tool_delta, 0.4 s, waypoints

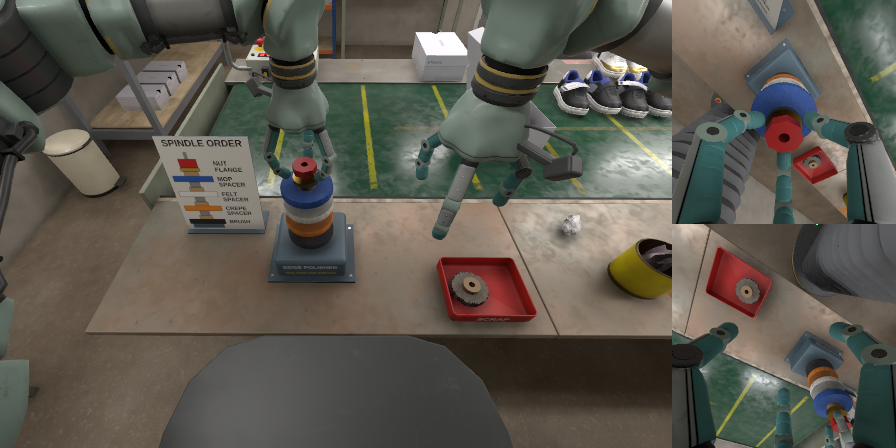R 165 290 287, 0 100 0, -100 0 -1, 113, tips 0 -65 147, 56 32 147, -56 32 147. L -56 329 406, 1 100 0, 13 0 99, 51, tips 0 34 147, 29 -17 147, -29 -17 146. Base. Head 0 50. Camera 1384, 0 77 64, 100 0 0

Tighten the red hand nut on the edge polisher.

R500500500500500500500t500500500i500500500m500500500 L500500500500500380499t500500500i500500500m500500500 B500500500 E500499
